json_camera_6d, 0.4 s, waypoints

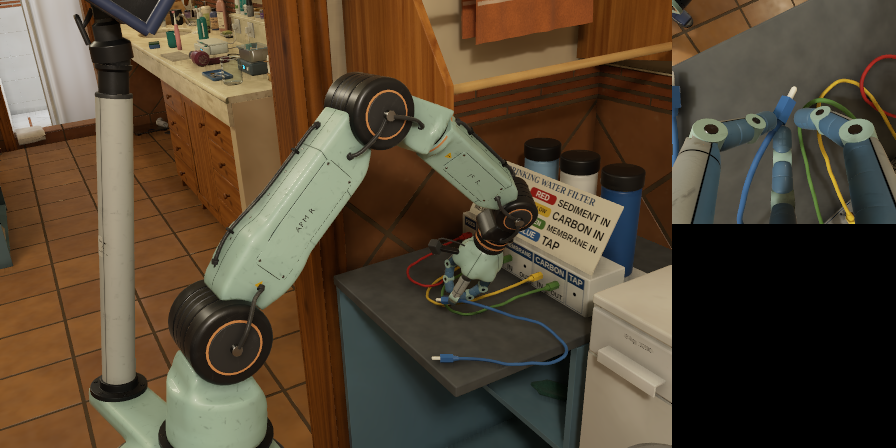R 239 140 1319, -26 69 67, 51 -49 70, 13, tips 0 -16 145, 17 10 147, -7 2 148. Base. Camera 1487, -7 -91 -41
{"arm": {"position": [0.239, 0.140, 1.319], "rotation": [-0.818, -0.527, 0.229, 0.514, -0.493, 0.702], "gripper": 0.013, "thumb": [0.000, -0.016, 0.145], "index": [0.017, 0.010, 0.147], "middle": [-0.007, 0.002, 0.148]}, "base": [0.000, 0.000, 0.000]}

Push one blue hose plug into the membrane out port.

{"arm": {"position": [0.243, 0.131, 1.324], "rotation": [-0.592, -0.611, 0.526, 0.805, -0.427, 0.412], "gripper": 0.000, "thumb": [0.000, -0.009, 0.142], "index": [0.017, 0.010, 0.147], "middle": [0.001, -0.009, 0.141]}, "base": [0.000, 0.000, 0.000]}
